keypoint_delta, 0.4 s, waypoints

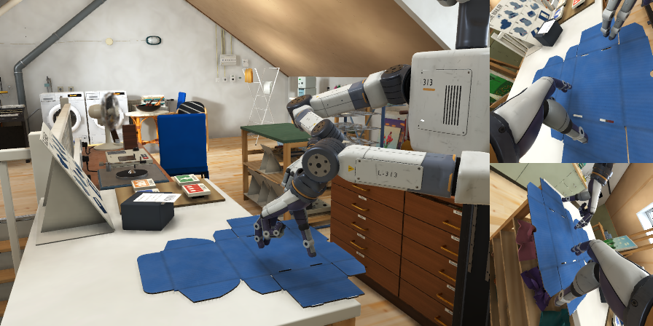R 128 353 1061, -37 93 -1, -39 -16 -91, 96, tips 15 -12 123, 23 106 124, 6 106 125, -10 40 66, -21 39 60. L 79 365 824, 4 100 -3, 79 -5 -61, 96, tips 15 12 123, 24 -105 124, 6 -106 125, -10 -40 66, -21 -39 60. Base. Camera 1264, -1 22 98, 100 3 0

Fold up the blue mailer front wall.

R581520506413478473503471456t500500500i501500500r500500500l500500501 L494509540445505470523495535t500500500i500500500m500500500r500500500l500500500
